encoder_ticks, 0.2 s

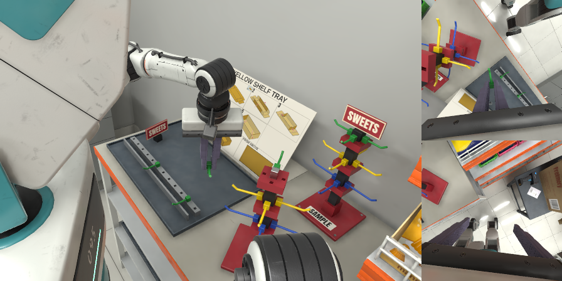R joints 102 40 -78 123 -71 101 -84, 334 -133 276, 0 0 -100, -17 -98 0, 128. L joints 109 69 -91 124 97 -109 -41, 357 341 257, 2 20 -98, -100 10 0, 13. Torso joints 387. Base. Camera 239 -263 763, 16 80 -58, 99 -17 4
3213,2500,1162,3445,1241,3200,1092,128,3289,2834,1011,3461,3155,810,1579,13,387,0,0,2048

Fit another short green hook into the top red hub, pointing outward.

3213,2501,1163,3445,1242,3200,1092,128,3385,2703,955,3355,3254,807,1775,0,387,0,0,2048
